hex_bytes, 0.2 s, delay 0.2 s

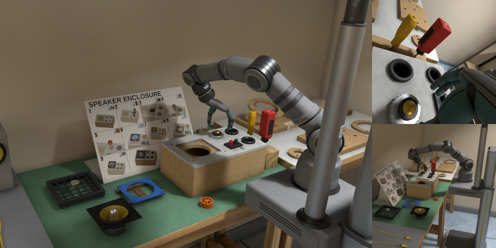R 150 551 1332, 0 100 1, 99 0 -17, 59, tips 13 5 104, 20 77 106, 5 76 105. Base. Camera 729, 2 38 92, 100 -5 0

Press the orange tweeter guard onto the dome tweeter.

5CA86281C80A7F26034D28017B6800800800800800800800800800800
